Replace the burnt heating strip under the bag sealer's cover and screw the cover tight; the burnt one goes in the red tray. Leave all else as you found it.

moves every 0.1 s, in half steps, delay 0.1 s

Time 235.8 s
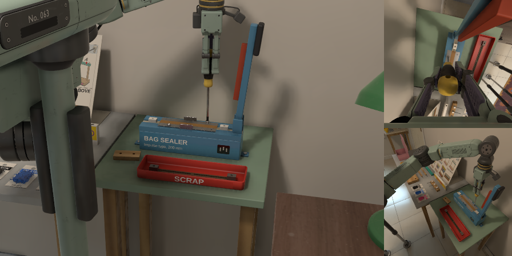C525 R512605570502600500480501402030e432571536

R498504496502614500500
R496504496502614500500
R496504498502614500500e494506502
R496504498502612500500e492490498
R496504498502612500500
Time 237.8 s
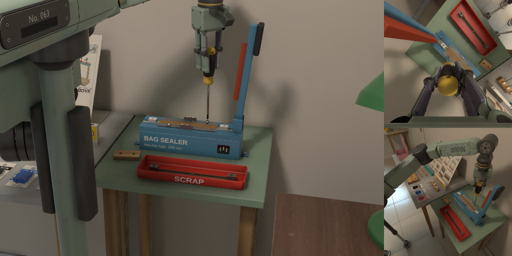C525 R512603569503600500431502427030e431567534

R502500504498384500500
R500500504498384500500
R500498504498382500500
R500498504496384500500
R498500504496384502500
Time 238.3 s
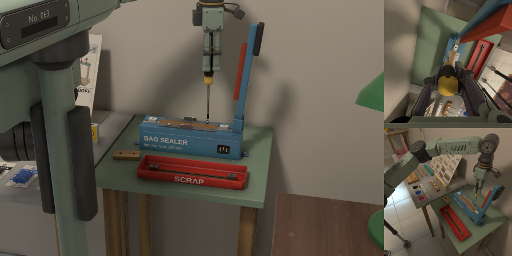C525 R512603570502600500533499406030e432562532

R498500504498386500500
R498500504498386500500
R494500502498384500500e500496500
R496500502496384500500
R494500500496384500500e496504502
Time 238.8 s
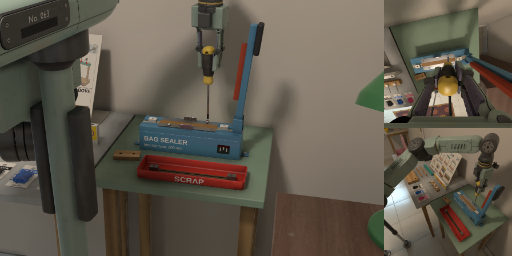C525 R511603571502600499599498483030e431559531

R494498500498382502500
R496500498498384502500e494500500
R496498498498384500500e494506504
R496500498496384500500
R498500496496392500500e494506502
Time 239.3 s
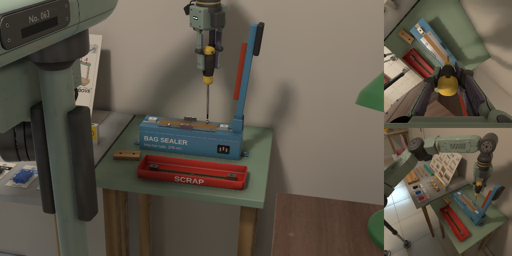C525 R510603571502600499560500580030e430559531

R500498498498434500500
R500500500500474500500
hold
hold
R498510498
